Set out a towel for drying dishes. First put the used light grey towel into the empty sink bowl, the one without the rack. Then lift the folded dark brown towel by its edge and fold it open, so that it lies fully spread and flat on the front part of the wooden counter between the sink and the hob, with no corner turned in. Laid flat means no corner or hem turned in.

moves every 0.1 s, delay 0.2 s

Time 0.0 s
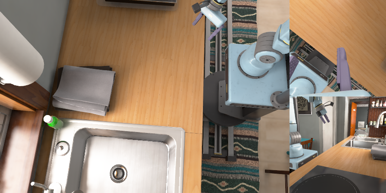C574 R549715383456584469430489570072e647651375

hold
B500505500
B500518500
B500532500
B500540500
B500536500
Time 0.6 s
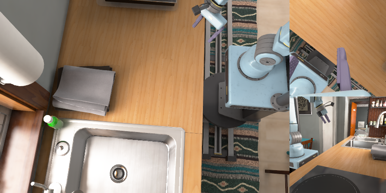C574 R549715378456584469430489570072e647651372

B500523500
hold
hold
hold
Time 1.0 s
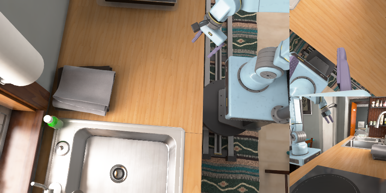C574 R547715364456584470430488570072e645651357

hold
hold
hold
R495502498502499499500
R488506495505498498500
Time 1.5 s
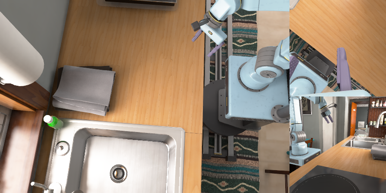C574 R548715365456584469430489570072e645651358

R478511491509497497500
R469516487512496495500
R460520484515494494500
R453522482517493495500
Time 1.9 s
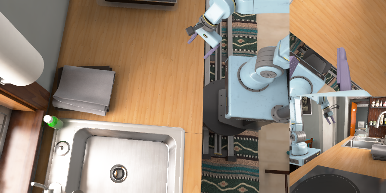C574 R542718363459588475427485567072e640650359

R450520479515493498500
R449519478512492500500
R448517478509491504500
R447516477505491507500
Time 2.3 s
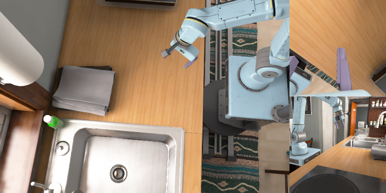C574 R523727355467594492420477555072e617653362

R448516477504491508500
R450518479505491508500
R453519480507492508500
R455521482508493508500
